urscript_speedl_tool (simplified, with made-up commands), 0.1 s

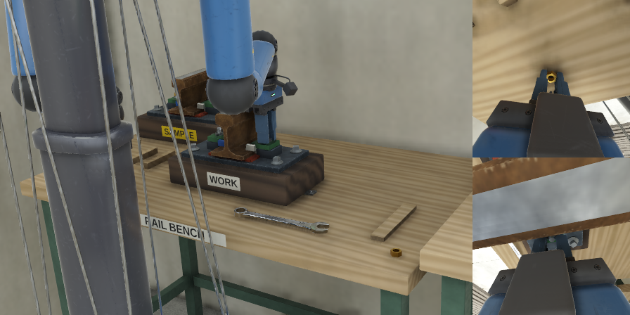R 38 499 1562, 0 100 0, 58 0 81, 21. L -363 616 1657, -1 100 0, 39 0 -92, 18. Base. Camera 631, -3 33 94, 100 8 0

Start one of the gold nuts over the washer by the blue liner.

right: speedl(in_tool([0.000, 0.000, 0.000, 0.00, 0.00, 0.00]), a=5)
right: rq_move(157)
left: speedl(in_tool([0.000, 0.000, 0.000, 0.00, 0.00, 0.00]), a=5)
left: rq_move(222)
set_base([0.000, 0.000, 0.00])
